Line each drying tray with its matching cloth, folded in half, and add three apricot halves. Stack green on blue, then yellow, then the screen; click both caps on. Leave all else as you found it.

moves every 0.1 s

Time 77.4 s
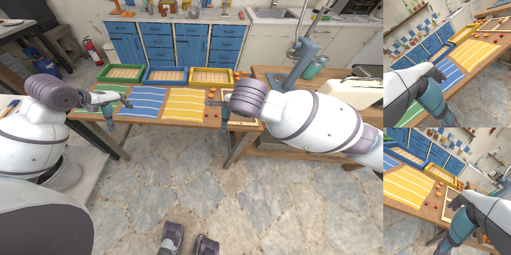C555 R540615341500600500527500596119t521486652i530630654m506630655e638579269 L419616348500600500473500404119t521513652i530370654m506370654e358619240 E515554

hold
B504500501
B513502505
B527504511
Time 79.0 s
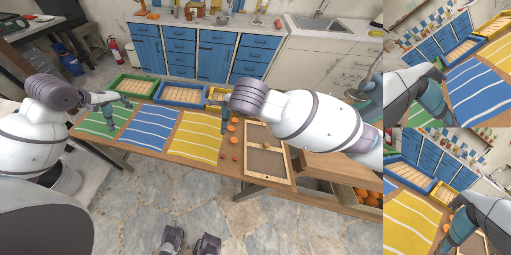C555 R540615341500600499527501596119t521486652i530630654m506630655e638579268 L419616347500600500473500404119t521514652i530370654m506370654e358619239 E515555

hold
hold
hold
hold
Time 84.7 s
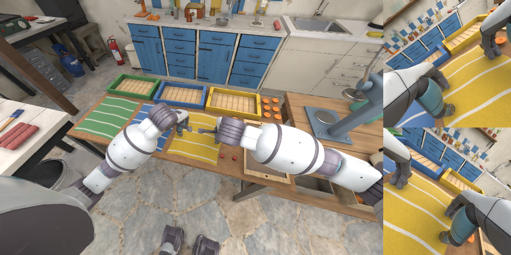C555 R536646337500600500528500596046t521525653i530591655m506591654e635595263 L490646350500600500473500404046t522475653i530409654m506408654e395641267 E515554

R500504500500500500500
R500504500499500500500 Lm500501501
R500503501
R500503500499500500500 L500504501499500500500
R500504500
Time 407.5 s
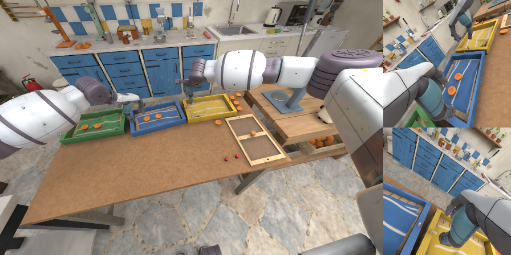C551 R501627414500600500481500598053t521521653i530595655m506595654e605548334 L429627378500600500457500410055t521480653i530404655m506404654e351575259 E488550

R542500518500504500500e522499490 L554501501500513500500
R543502518500504500500e522499489 L554502501500513500500
R542499518500504500500e519498490 L554500502500512499500
R542501517500504500500e518499490 L553500502500512499500
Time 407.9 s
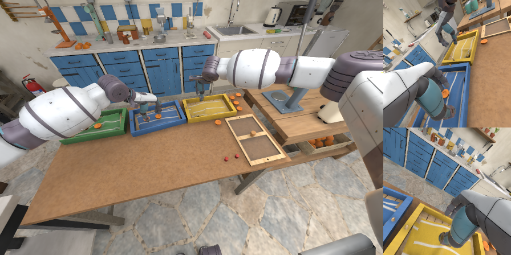C551 R518627421500600500487500599053t521521653i530595655m506595654e614548330 L451627378500600500442500419055t521480653i530404655m506404654e359577270 E488550

R543502517500504500500e518500490 L553502502500512499500
R543501517500504500500e517499490 L553500502500513500500
R543501517500504500500e516499490 L554501502500513500500
R542500518501504500500e515500491 L554500502500513500500
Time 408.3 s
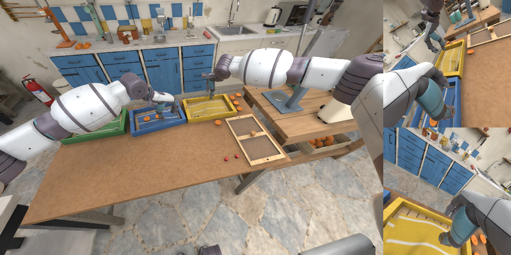C551 R535628428500600500492500600053t521521653i530595655m506595654e621548326 L472628379500600500428500430055t521480653i530404655m506404654e369580282 E488550

R542501517500503500500e514500491 L554501502500512500500e530504529
R542501517500503499500e512500492 L553501502500512500500e531503528
R543498518501504499500e511499492 L553499502500512499500e533501527
R542501517500504500500e510501493 L553502501500512499500e535504526
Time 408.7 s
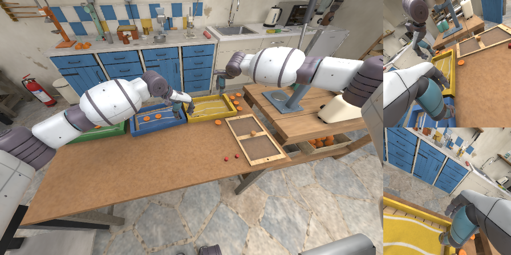C551 R552628435500600500497500600053t521521653i530595655m506595654e626547323 L494628379500600499417499444055t521480653i530404655m506404654e382581293 E488550

R543502518500504500500e509501494 L554501502500512499500e537503525
R543501518500504500500e507500495 L554500502500513500500
R542501517501504500500e506500496 L554501502500513500500
R542501517501504500500 L553502501501512500500
